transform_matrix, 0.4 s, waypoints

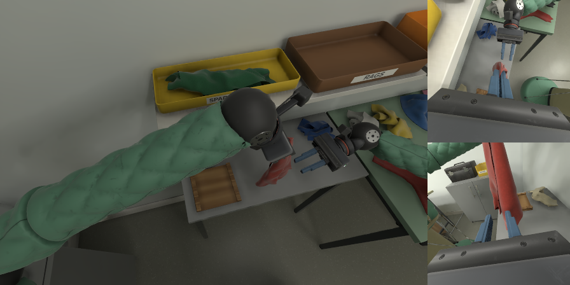R 629 -105 161, -14 96 -26, 99 14 1, 28. L 633 8 340, 18 -57 -80, -98 -10 -14, 2. Base. Camera 417 211 748, 52 -9 -85, -21 -98 -3
right matrix: -0.044 0.990 -0.137 0.629 0.259 0.144 0.955 -0.105 0.965 0.006 -0.263 0.161; gripper: 0.028
left matrix: -0.002 -0.984 0.176 0.633 -0.816 -0.100 -0.569 0.008 0.577 -0.145 -0.803 0.340; gripper: 0.002
base: 0.000 0.000 0.000

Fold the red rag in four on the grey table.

right matrix: -0.042 0.990 -0.137 0.625 0.258 0.143 0.955 -0.078 0.965 0.005 -0.261 0.153; gripper: 0.025
left matrix: -0.003 -0.984 0.176 0.632 -0.816 -0.099 -0.569 0.008 0.577 -0.146 -0.803 0.340; gripper: 0.000
